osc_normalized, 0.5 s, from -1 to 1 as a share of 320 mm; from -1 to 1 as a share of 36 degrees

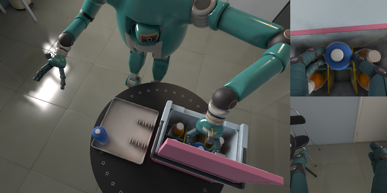R 466 -387 870, 94 -1 -35, -1 -100 -1, 126, tips 0 -75 146, 12 74 147, -12 74 147. L 573 372 953, 52 3 -85, -10 -99 -10, 51, tips 0 34 145, 12 -34 146, -12 -33 146. Base. Camera 754 187 1619, -44 -11 -89, -31 95 3

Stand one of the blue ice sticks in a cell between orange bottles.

[0.000, 0.000, 0.000, 0.000, 0.000, 0.000, -1.00, 0.000, 0.000, 0.000, 0.000, 0.000, 0.000, 0.000, 0.000, 0.000, -0.005, -0.001, -0.175, 0.000, 0.000, 0.000, 0.43, 0.000, 0.000, 0.000, 0.000, 0.000, 0.000, 0.000, 0.000, 0.000, 0.000, 0.000, 0.000]
